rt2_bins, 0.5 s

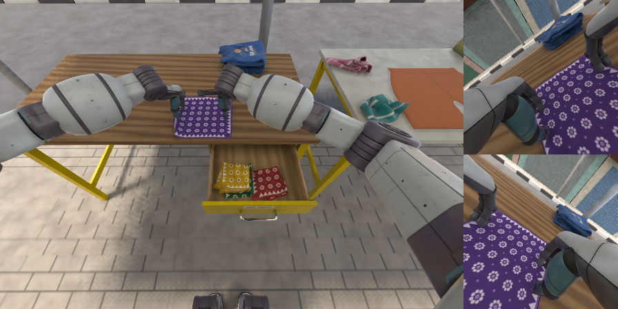R 820 29 837, -1 0 -100, 100 3 -1, 38, tips 21 29 153, 30 87 155, 6 87 155. L 818 238 836, 0 0 -100, -100 2 0, 37, tips 21 -29 153, 30 -87 154, 5 -87 154. Base. Head 0 56. Camera 197 0 1407, 56 0 -83, 0 -100 0

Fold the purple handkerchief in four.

0 130 128 120 130 127 130 173 128 128 128 128 128 128 128 128 128 131 127 120 128 128 130 175 128 128 128 128 128 128 128 128 128 128 128 128 128 128
